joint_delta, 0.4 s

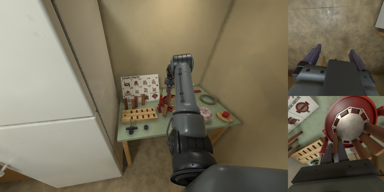R joints 2 121 -104 59 26 68 21, -3 -852 960, 1 13 -99, -100 9 0, 17. L joints -11 -3 -8 118 -16 -108 23, 350 159 692, 0 0 -100, 0 -100 0, 94. Torso joints 398. Base. Head -85 37. Camera 167 -87 1465, 6 -80 -60, -100 -8 0

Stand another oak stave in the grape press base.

R477515498537508437487483 B500500500 E500500
